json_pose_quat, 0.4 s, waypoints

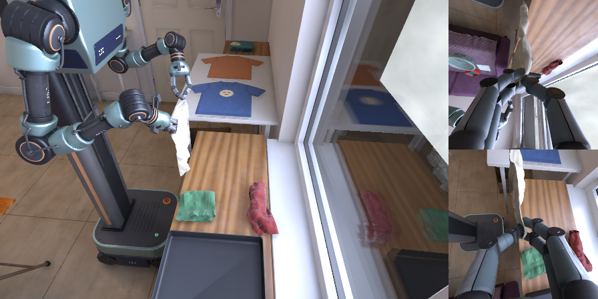R 325 -120 289, 19 61 -77, 98 -6 19, 0, tips 0 -6 146, 12 5 148, -12 0 146. L 324 119 288, 19 -61 -77, 96 28 1, 0, tips 0 2 145, 12 -4 147, -12 -2 146. Base. Camera 568 -850 846, -5 75 -66, 100 7 1
{"right": {"position": [0.325, -0.120, 0.289], "rotation": [0.158, -0.666, -0.666, -0.298], "gripper": 0.000, "thumb": [0.000, -0.006, 0.146], "index": [0.012, 0.005, 0.148], "middle": [-0.012, 0.000, 0.146]}, "left": {"position": [0.324, 0.119, 0.288], "rotation": [0.275, 0.568, 0.750, -0.199], "gripper": 0.000, "thumb": [0.000, 0.002, 0.145], "index": [0.012, -0.004, 0.147], "middle": [-0.012, -0.002, 0.146]}, "base": [0.000, 0.000, 0.000]}

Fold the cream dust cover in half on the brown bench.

{"right": {"position": [0.313, -0.119, 0.244], "rotation": [0.149, -0.672, -0.671, -0.275], "thumb": [0.000, 0.021, 0.128], "index": [0.012, -0.021, 0.134], "middle": [-0.012, -0.020, 0.135]}, "left": {"position": [0.312, 0.120, 0.244], "rotation": [0.249, 0.559, 0.767, -0.191], "thumb": [0.000, -0.024, 0.128], "index": [0.012, 0.016, 0.136], "middle": [-0.012, 0.018, 0.135]}}
